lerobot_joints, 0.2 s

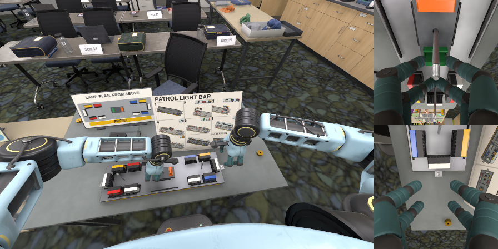R joints 54 67 -75 132 68 -86 65, 341 -217 1001, 0 0 -100, 100 -1 0, 41, tips 19 -28 131, 19 29 131, -19 28 131, -19 -28 131. L joints 68 25 -104 106 -117 94 -93, 351 114 920, 0 34 -94, -100 0 0, 25, tips 19 20 131, 19 -21 131, -19 -7 127, -19 7 127. Torso joints 838. Base. Camera 127 -12 1531, 60 -9 -79, -15 -99 0
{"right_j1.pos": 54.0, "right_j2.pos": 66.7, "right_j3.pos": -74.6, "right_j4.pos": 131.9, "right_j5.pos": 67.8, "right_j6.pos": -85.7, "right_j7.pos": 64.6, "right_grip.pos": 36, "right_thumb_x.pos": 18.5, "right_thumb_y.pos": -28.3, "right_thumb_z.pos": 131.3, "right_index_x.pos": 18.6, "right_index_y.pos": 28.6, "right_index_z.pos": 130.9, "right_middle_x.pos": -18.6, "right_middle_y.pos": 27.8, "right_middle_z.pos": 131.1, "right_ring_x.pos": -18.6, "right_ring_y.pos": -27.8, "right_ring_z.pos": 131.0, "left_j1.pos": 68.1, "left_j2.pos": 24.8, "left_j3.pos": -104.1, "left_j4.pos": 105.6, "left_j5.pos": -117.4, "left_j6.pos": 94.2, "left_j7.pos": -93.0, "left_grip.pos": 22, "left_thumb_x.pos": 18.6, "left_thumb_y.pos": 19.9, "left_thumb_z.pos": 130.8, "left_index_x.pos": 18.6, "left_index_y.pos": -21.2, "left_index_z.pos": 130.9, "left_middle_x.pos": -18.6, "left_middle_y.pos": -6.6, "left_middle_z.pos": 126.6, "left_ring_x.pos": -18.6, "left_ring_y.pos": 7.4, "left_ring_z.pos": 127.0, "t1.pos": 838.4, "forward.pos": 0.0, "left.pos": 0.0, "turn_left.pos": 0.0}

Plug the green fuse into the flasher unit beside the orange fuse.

{"right_j1.pos": 54.0, "right_j2.pos": 66.7, "right_j3.pos": -74.6, "right_j4.pos": 131.9, "right_j5.pos": 67.8, "right_j6.pos": -85.7, "right_j7.pos": 64.6, "right_grip.pos": 36, "right_thumb_x.pos": 18.5, "right_thumb_y.pos": -28.3, "right_thumb_z.pos": 131.3, "right_index_x.pos": 18.6, "right_index_y.pos": 28.4, "right_index_z.pos": 130.9, "right_middle_x.pos": -18.6, "right_middle_y.pos": 27.6, "right_middle_z.pos": 131.2, "right_ring_x.pos": -18.6, "right_ring_y.pos": -27.2, "right_ring_z.pos": 131.0, "left_j1.pos": 68.1, "left_j2.pos": 24.8, "left_j3.pos": -104.1, "left_j4.pos": 105.7, "left_j5.pos": -117.4, "left_j6.pos": 94.2, "left_j7.pos": -93.0, "left_grip.pos": 28, "left_thumb_x.pos": 18.6, "left_thumb_y.pos": 23.9, "left_thumb_z.pos": 130.8, "left_index_x.pos": 18.6, "left_index_y.pos": -25.2, "left_index_z.pos": 130.9, "left_middle_x.pos": -18.6, "left_middle_y.pos": -10.6, "left_middle_z.pos": 126.6, "left_ring_x.pos": -18.6, "left_ring_y.pos": 11.5, "left_ring_z.pos": 127.0, "t1.pos": 838.4, "forward.pos": 0.0, "left.pos": 0.0, "turn_left.pos": 0.0}
